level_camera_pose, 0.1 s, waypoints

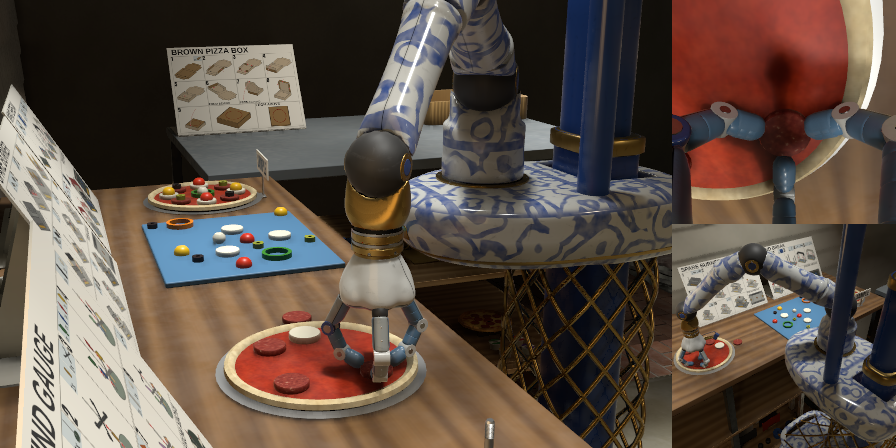R 44 445 924, -1 100 1, 89 1 -46, 33, tips 0 -24 133, 22 12 132, -21 12 132. Base. Camera 459, 0 27 96, 100 1 0
R511611481499600501589501454033t500500500i500500500m500500500 B500500500

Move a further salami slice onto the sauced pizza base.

R511612481499600501589501454039t500497500i503501500m497502500
